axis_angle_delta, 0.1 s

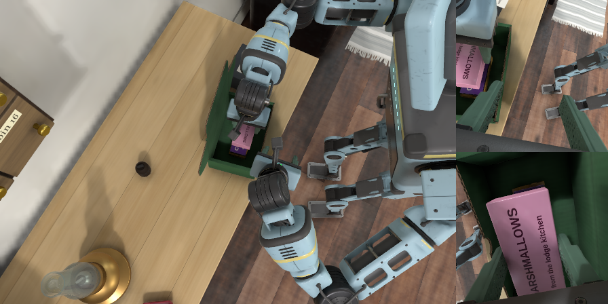R 501 16 140, 1 0 -100, 98 -22 1, 56. L 411 132 243, -21 -63 -75, -95 30 2, 66. Base. Camera 535 393 1104, 2 -29 -96, -100 -6 0

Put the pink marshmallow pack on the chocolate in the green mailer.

right position: 0.1 0.0 -0.5; rotation: 0.84 -0.54 -0.12 0.1; gripper: 5.3
left position: 0.0 0.0 0.0
base: 0.0 0.0 0.0
